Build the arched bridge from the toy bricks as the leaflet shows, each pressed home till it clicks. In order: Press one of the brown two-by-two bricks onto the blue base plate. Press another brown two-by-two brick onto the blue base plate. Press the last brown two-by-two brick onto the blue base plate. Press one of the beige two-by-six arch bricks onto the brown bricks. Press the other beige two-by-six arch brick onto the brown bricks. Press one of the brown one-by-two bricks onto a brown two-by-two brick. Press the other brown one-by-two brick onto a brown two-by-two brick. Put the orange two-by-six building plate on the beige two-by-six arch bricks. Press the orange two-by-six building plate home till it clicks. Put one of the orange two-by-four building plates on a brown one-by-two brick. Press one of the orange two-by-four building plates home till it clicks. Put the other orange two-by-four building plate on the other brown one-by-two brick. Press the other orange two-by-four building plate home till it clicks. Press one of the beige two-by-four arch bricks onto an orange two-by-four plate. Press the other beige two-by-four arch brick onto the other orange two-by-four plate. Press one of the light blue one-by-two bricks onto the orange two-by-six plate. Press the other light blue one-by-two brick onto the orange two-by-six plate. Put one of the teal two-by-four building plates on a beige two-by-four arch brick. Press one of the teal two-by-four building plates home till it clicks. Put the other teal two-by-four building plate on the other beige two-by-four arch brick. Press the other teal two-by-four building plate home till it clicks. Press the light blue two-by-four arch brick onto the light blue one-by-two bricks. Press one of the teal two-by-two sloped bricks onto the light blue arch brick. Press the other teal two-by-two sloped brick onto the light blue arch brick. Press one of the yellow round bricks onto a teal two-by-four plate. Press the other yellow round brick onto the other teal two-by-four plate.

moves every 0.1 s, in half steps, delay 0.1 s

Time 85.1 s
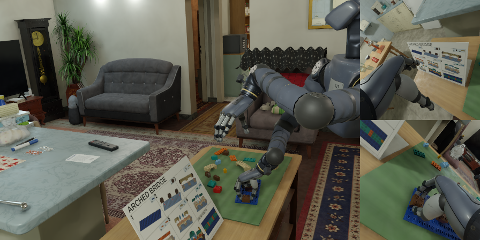C516 R559687580493600499406494533026t515525624i524565625m506566624r490542556l478542551e621634647 L538596530500600500593500537096t515512623i521394624m504394625r487393622l472396602e584560461

hold
R504510502t501516496i499492498m500493498e487496494
R504504502t500501500i500500501m500499500e486494496
Rt500498500i500501500m500501500
R502504500t500497500i500502500m500502500
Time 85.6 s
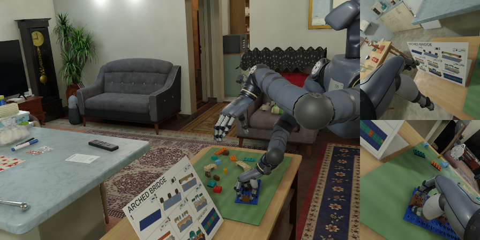C516 R559687580494600499406495533027t515525624i524566626m506567625r490542556l478542551e620634648 L538597530500600500593500537096t515512623i521394624m504394625r487393622l472396602e584560461

R504502500t500497499i500504499m500504499
R504498500t500493500i500509499m500508500r500499502l500499501
R502484502t500489500i500513500m500513501r501497503l501497503
R501472506500502502500t500492500i499510500m500509501r500499506l501498505
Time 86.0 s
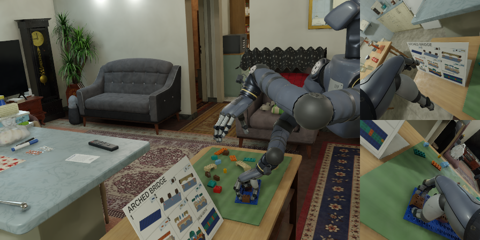C516 R559687580494600499406495532036t515520624i524571625m506572624r490542556l478541551e620634647 L538597530500600500593500537096t515512623i521394624m504394625r487393622l472396602e584560461

R501470522500508502500t500496500r500499504
R501474544500516500500r500500503l500500502
R499480574500526498500r500500502l500501503e500486530
R498484598502534498500r500500502e507484541
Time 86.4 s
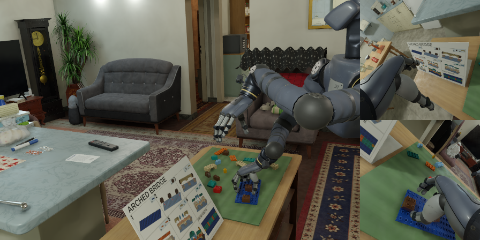C516 R559680585493600499408494539053t515513624i524581625m506581625r490540562l479539556e621633651 L538597530500600500593500537096t515512623i521394624m504394625r487393622l472396602e584560461

R498488615502540500500r500500502e513482544
R500492621500544500500r500500502l500500501e517482544
R497494625500544500500r500500502e517482542
R497496627502544498500l500499501e516482538
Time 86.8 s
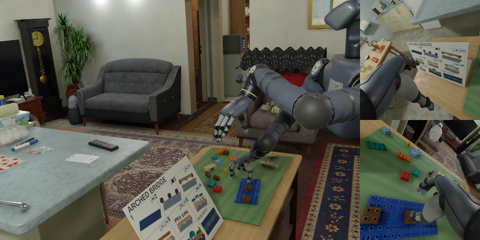C516 R558677609494600501423495564053t515513624i523581625m506581625r490540564l478540558e626629662 L538597530500600500593500537096t515512623i521394624m504394625r487393622l472396602e584560461

R497498627502544498500r500500501e512480534
R499502625502544500500e511480529
R499504625500544500500e507482525
R497506627500546498500l501500500e502484520
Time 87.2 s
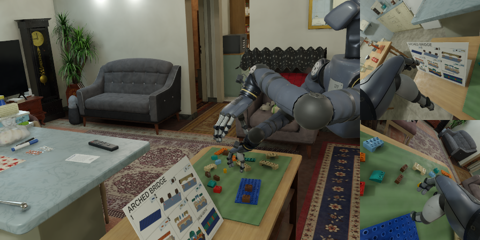C516 R557677637496600504448495585053t515513624i523581625m506581625r490540566l478539559e632625672 L538597530500600500593500537096t515512623i521394624m504394625r487393622l472396602e585560461

R497506625502544498500e496484514
R497506625502544500500e493486509
R497508627500544500500e487488507
R499508625500544500500e478490499
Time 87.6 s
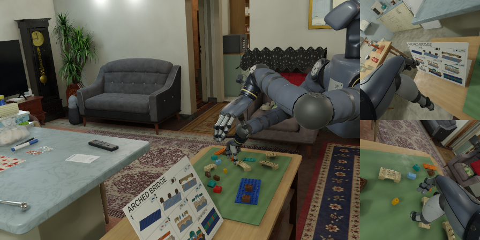C516 R556678664498600505480495598053t515513624i523581625m506581625r490540566l479539559e635620678 L538597530500600500593500537096t515512623i521394624m504394625r487393622l472396602e584560461

R497508625500544500500e470492494
R497508623500544500500e461492489
R500508617500542498500e452494484
R499508607502538498500e444492479
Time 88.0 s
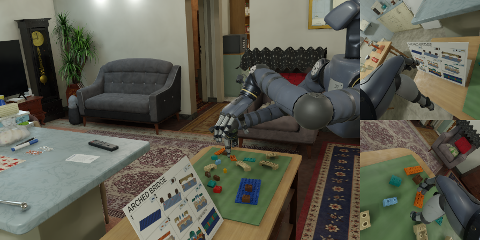C516 R555679692500600504513496599053t515513624i523581625m506581625r490540566l479539559e633617680 L538597530500600500593500537096t515512623i521394624m504394625r487393622l472396602e584560461

R502508585502530500500
R502506567502524500500 L504500500
R503504543500516500500
R503504523500508500500
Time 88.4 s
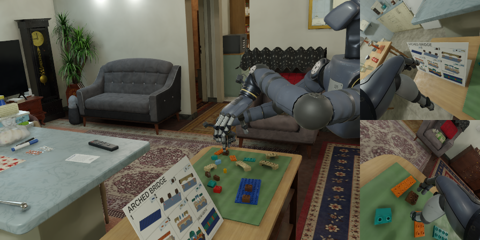C516 R554681712502600504537495593053t515513624i523581625m506581625r490540566l479539559e626615678 L538597530500600500593500537096t515512623i521394624m504394625r487393622l472396602e585560461

R505502509
hold
hold
hold
R506510501500502502500t500505500i500495500m500495500
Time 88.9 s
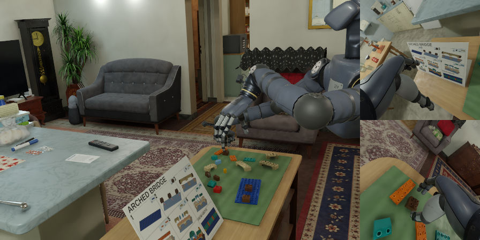C516 R554681715503600504540495591053t515513624i523581625m506581625r490540566l479539559e624615677 L538597530500600500593500537096t515512623i521394624m504394625r487393622l472396602e585560461

R506520499
R506526497500502500500t500505500i500495500m500495500
R504526498t500504500i500495500m500495500
R504520498t500504500i500495500m500495500
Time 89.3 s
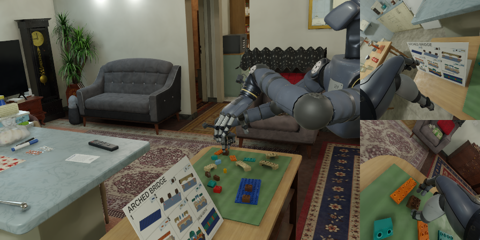C516 R555685715503600504541495591044t515517624i523576625m506576625r490540566l479539559e623616676 L538597530500600500593500537096t515512623i521394624m504394625r487393622l472396602e585560461

R504512498t500504500i500495500m500495500
R506506499t500504500i500495500m500495500
Rt500504500i500495500m500495500
Rt500504500i500495500m500495500
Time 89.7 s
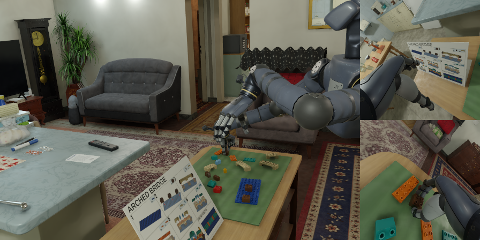C516 R554688715503600504541495591033t515521624i523570625m506570625r490540566l479539559e622617675 L538597530500600500593500537096t515512623i521394624m504394625r487393622l472396602e585560461

Rt500504500i500495500m500495500
Rt500505499i500497499m500498499
Rt501517496i499493498m500493497r500500498l500500498
Rt503528491i498488496m500488495r500500497
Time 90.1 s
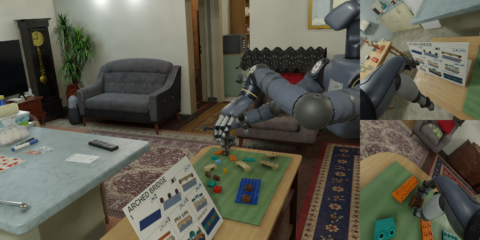C516 R554688715503600504541495591029t515523625i524566626m506566626r490540566l479539559e622617675 L538597530500600500593500537096t515512623i521394624m504394625r487393622l472396602e585560461

Rt503531489i498486495m500486494l501500497
R504498497500498500500t503531489i498484495m499484494r500500497
R508482481500488500500r500500497l501501498
R513466459500476500500l500500498
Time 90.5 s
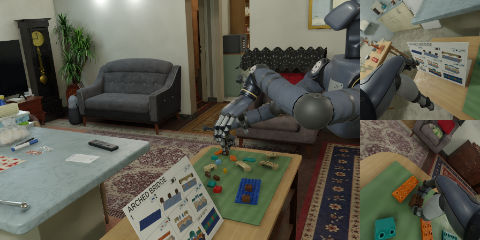C516 R554688714503600504541495591026t515525624i523566625m507566625r490540563l479539556e622617675 L538597530500600500593500537096t515512623i521394624m504394625r487393622l472396602e585560461

R518462432500462502500r500500497l500500498
R523468408500450502500e546496524
R527476392500442500500r500501497l500501498e542490523
R528482385500436498500
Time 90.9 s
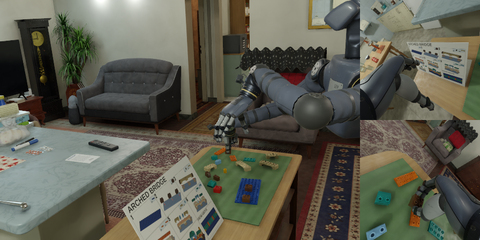C516 R557680700501600505515495599026t515525624i523566625m506566625r490540559l479539554e635616682 L538597530500600500593500537096t515512623i521394624m504394625r487393622l472396602e585560461

R528488381498434498500
R528492381498432500500r500501498l500501498
R528498381498432500500
R528502383500434500500e500504498
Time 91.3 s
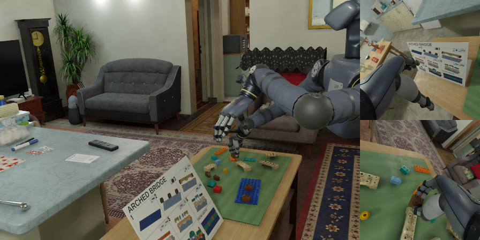C516 R563677674499600505466494594026t515525624i523566625m506566625r490541557l479541552e645613687 L538597530500600500593500537096t515512623i521394624m504394625r487393622l472396602e584560461

R528508383500434500500r499502499l500501500e495508493
R526514384498434500500e493514487
R525518388498438498500e490520483
R524520398500444500500e486524480
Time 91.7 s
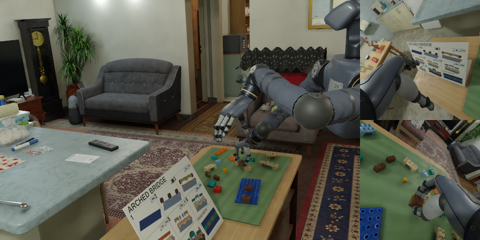C516 R568678648497600504425495566026t515525624i523566625m506566625r490543556l478542551e647613687 L538597530500600500593500537096t515512623i521394624m504394625r487393622l472396602e584560461

R520522418500454500500
R516524437498464500500
R511518459498476500500
R509514479500486500500
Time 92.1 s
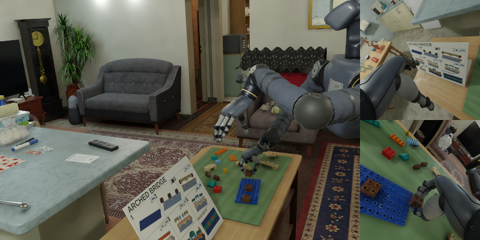C516 R572682630496600503406495535026t515525624i523566625m506566625r490543556l478542551e647617684 L538597530500600500593500537096t515512623i521394624m504394625r487393622l472396602e584560461

R505508491
hold
hold
hold
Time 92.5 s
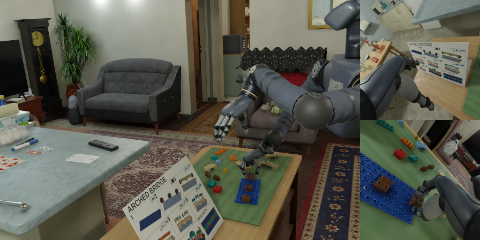C516 R573684626496600503404495529026t515525624i523566625m506566625r490543556l478542551e647618683 L538597530500600500593500537096t515512623i521394624m504394625r487393622l472396602e585560461

hold
hold
R502502502
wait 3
R504504500498498502500
R506506499498494502500
R506508501
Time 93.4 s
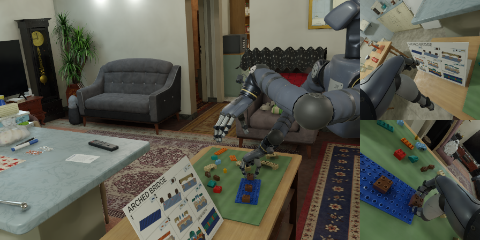C516 R573684626495600502404495528026t515525624i523566625m506566625r490543556l478542551e647617684 L538597530500600500593500537096t515512623i521394624m504394625r487393622l472396602e585560461

R504510500
R502510500
R502510500
R504518500
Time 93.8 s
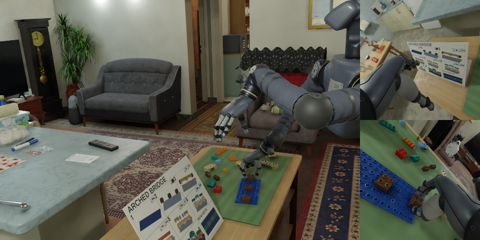C516 R573685626495600502404495526026t515525624i523566625m506566625r490543556l478542551e647617684 L538597530500600500593500537096t515512623i521394624m504394625r487393622l472396602e585560461

R504526500
R504526502
hold
hold
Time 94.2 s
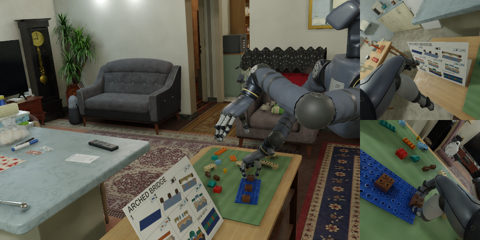C516 R573686626494600502404494526025t514525624i523565625m506565625r490543556l478542551e647618683 L539596529500600500593500537096t515512623i521394624m504394625r487393622l472396602e584560461

R506510503
R506498503
R504494500500502500500
R506494501500504500500
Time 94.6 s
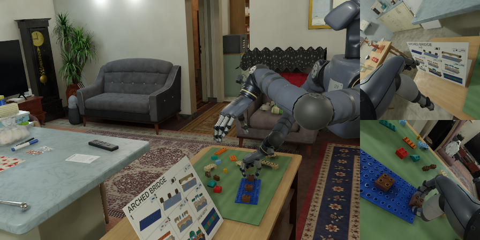C516 R573686626495600502404495527026t515525624i523565625m506565625r490543556l478542551e647618684 L538597530500600500593500537096t515512623i521394624m504394625r487393622l472396602e585560461

R506498499
R504502500
R502506500
R502510500
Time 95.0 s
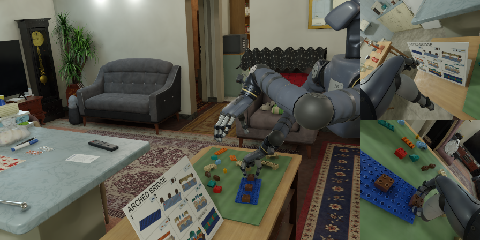C516 R573685626495600502404495528026t515525624i523565625m506565625r490543556l478542551e648618683 L538597530500600500593500537096t515512623i521394624m504394625r487393622l472396602e585560461

R502518500
R504524500e483508490
R504522500
hold
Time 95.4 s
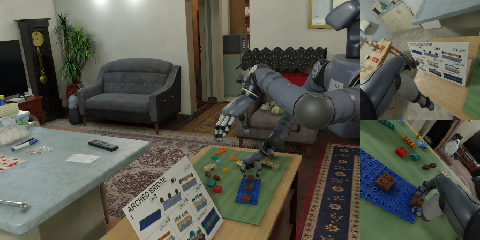C516 R573687626494600502404494528026t514524624i523565625m506565625r490543556l478542551e647618683 L538596529500600500593500537096t515512623i521394624m504394625r487393622l472396602e584560461

hold
R504518502
Rt502524493i499489497m500489496
R504512502t501508498i500496499m500496499
R504506502t500499500i500501500m500501500
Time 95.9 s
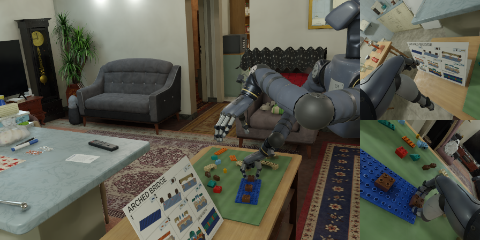C516 R573687626495600502404494528026t514524624i523565625m506565625r490543556l478542551e647618683 L538597529500600500593500537096t515512623i521394624m504394625r487393622l472396602e584560461

R504506500t500498500i500502500m500502500
R504504500t500497500i500503500m500503500
R504502500t500497500i500504500m500504500
R504498502t500489500i500512500m500513500r500498504l501498503
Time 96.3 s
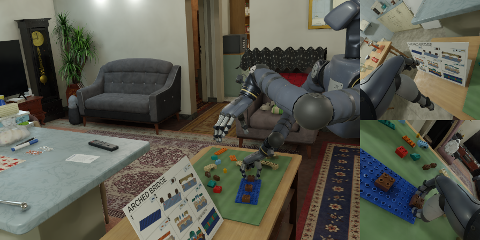C516 R573687626495600502404495528032t514521624i523568625m506568625r490543556l478542551e647618683 L538597530500600500593500537096t515512623i521394624m504394625r487393622l472396602e584560461

R502482500t501490500i500512500r500499504l500499503
R502468504500498500500t501494500r500498507l500499504
R501468524500488500500l500499502
R500478550500476500500t500501500r500500504l501498504
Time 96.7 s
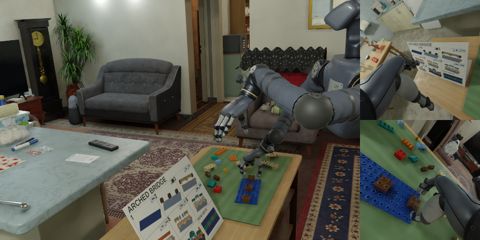C516 R573682627496600501404495526053t515512624i523580625m506580625r490541562l478541555e647617684 L538597530500600500593500537096t515512623i521394624m504394625r487393622l472396602e585560461

R496488580500460500500r500500502
R496494604498448500500r500500502l501499503
R496500616498444500500
R499504613498446500500r500500501
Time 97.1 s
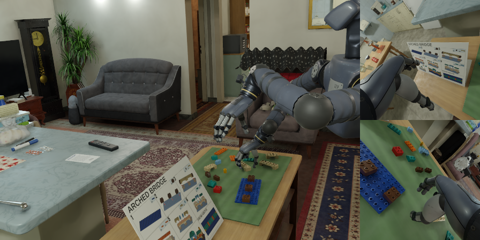C516 R572680645496600500400496494053t515513624i523581625m506580625r490540565l479539558e651597696 L538597530500600500593500537096t515512623i521394624m504394625r487393622l472396602e585560461

R502506587498458502500r500500501l500500501
R503506559498470502500
R503508541498478500500
R501508528500484502500
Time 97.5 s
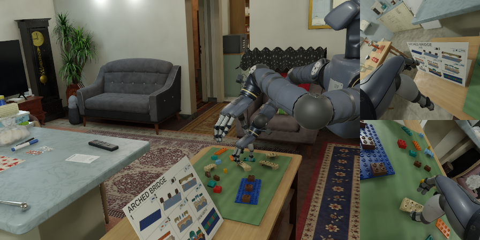C516 R571680662496600498406496465053t515513624i523581625m506580625r490540566l478539559e653582701 L538597530500600500593500537096t515512623i521394624m504394625r487393622l472396602e585560461

R502508518500488502500
R505506509
hold
hold
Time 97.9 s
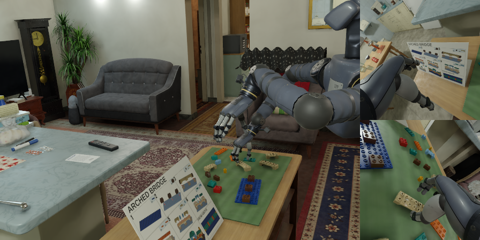C516 R570681667496600497409495459053t515513624i523581625m506580625r490540566l478539560e650578701 L538597530500600500593500537096t515512623i521394624m504394625r487393622l472396602e585560461

R505504493
R505506493t500505500i500496500m500496500
R507512493i500495500
R509520493502498500500t500505500m500495500
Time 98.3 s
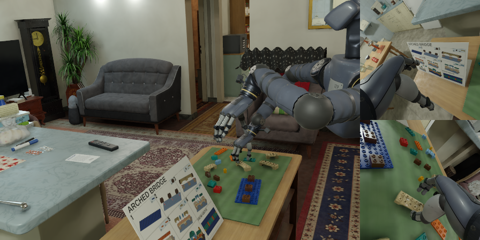C516 R570682667496600497409495459049t515515624i523579625m506578625r490540566l478539560e649579701 L538597530500600500593500537096t515512623i521394624m504394625r487393622l472396602e585560461

R507526493t500504500i500496500m501496500
R507526493500500500500t500504500i500496500m501496500
R505522493i500496500m500496500
R505514495t500504500i500496500m500496500
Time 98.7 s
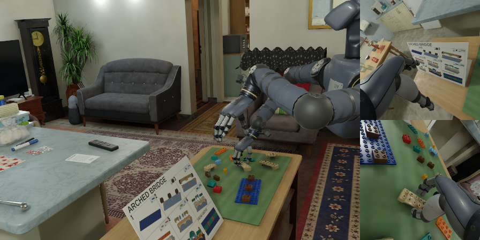C516 R571687667496600497409495458038t515520624i523573625m507573625r490540566l478539560e648581701 L538597530500600500593500537096t515512623i521394624m504394625r487393622l472396602e585560461

Rt500504500i500496500m500496500
Rt500504500i500496500m500496500
R505502493t500504500i500496500m500496500
Rt500499500i500496500m500495500
Rt500505499i500498499m500498499
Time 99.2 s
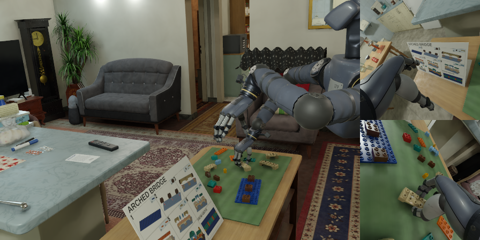C516 R571688667496600497409495458029t515524624i523568625m506568625r490540566l478539560e647582700 L538597530500600500593500537096t515512623i521394624m504394625r487393622l472396602e585560461

Rt501517495i499494498m499493497r500500498l501501498
Rt503529491i499489497m499489495r500500497
Rt503531489i499487496m499487494l501501497
Ri499485496m500486495r500500497
Rr500500497l500500498
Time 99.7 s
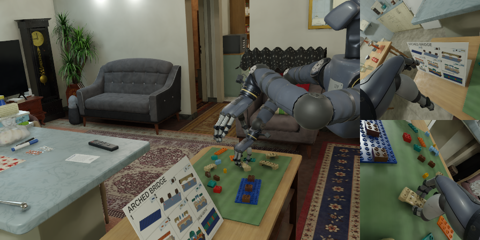C516 R571688667496600497409495458026t516526624i524567625m506567625r490541564l479540557e647582700 L538597530500600500593500537096t515512623i521394624m504394625r487393622l472396602e585560461

Rl500500498
R503500492m499485494r500500497l500500498
hold
Rr500501497l500501498
